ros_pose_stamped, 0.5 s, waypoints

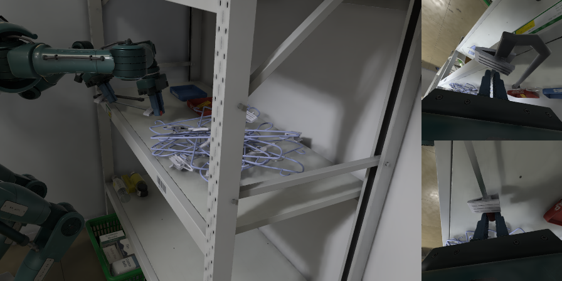R 467 -321 52, 7 -24 -97, 97 23 1, 15. L 419 -114 53, 14 -60 -79, 97 23 0, 7. Base. Camera -322 -1239 507, 69 59 -42, 67 -75 5
right_pose: {position: {x: 0.4672, y: -0.3214, z: 0.0516}, orientation: {x: 0.618, y: 0.776, z: -0.075, w: 0.104}}
right_gripper: {position: 0.0154}
left_pose: {position: {x: 0.4193, y: -0.1142, z: 0.0534}, orientation: {x: 0.588, y: 0.741, z: -0.201, w: 0.253}}
left_gripper: {position: 0.0070}
base: {forward: 0.0000, left: 0.0000, turn_left: 0.000}

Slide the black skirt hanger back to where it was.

right_pose: {position: {x: 0.4674, y: -0.3195, z: 0.0507}, orientation: {x: 0.618, y: 0.775, z: -0.075, w: 0.107}}
right_gripper: {position: 0.0364}
left_pose: {position: {x: 0.4194, y: -0.1130, z: 0.0544}, orientation: {x: 0.589, y: 0.740, z: -0.202, w: 0.255}}
left_gripper: {position: 0.0000}
base: {forward: -0.0002, left: -0.0002, turn_left: 0.000}
